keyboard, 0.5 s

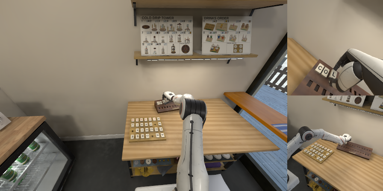R 236 694 897, -10 91 41, -22 -42 88, 17, tips 21 40 176, 21 94 178, 9 64 88, -14 60 80, -31 59 72. Base. Camera 805, 0 57 82, 100 0 0

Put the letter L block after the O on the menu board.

> a1 x15
